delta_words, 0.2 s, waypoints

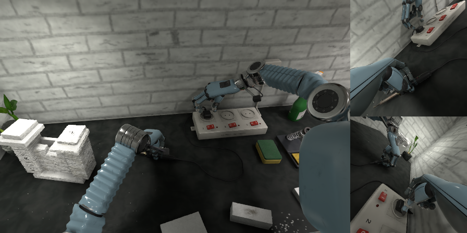R 135 545 690, -4 99 14, -100 -4 4, 42, tips 16 60 128, 25 119 128, 7 119 127, -10 63 72, -20 61 63. L -72 622 512, 3 98 -18, -16 -17 -97, 13, tips 16 -73 126, 26 -102 127, 7 -103 127, -10 -65 58, -22 -62 51. Camera 642, 0 65 76, 100 0 0

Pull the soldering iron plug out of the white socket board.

R right 2 down 11 away 3 tipnear 1 ccw 1 tipright 1t500501500i500500500m500500500r500500500l501500500 L right 0 close 13t502485494i498511497m499511497r500500500l501500500
